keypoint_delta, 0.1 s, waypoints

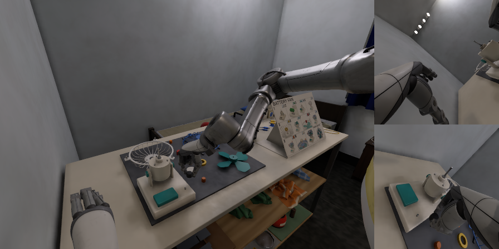R 5 417 517, 0 100 0, -88 0 48, 7, tips 16 35 134, 17 67 135, 7 49 67, -11 47 60. L -215 350 262, -60 59 54, 24 78 -58, 104, tips 9 10 133, 25 -112 135, 7 -113 135, -11 -113 131. Base. Camera 507, 0 39 92, 100 1 0

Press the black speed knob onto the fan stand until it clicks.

R491499479495501503507501496t505540480i508462479m500500500r500499500 L500500500501500500501500500m500500500 B500500500
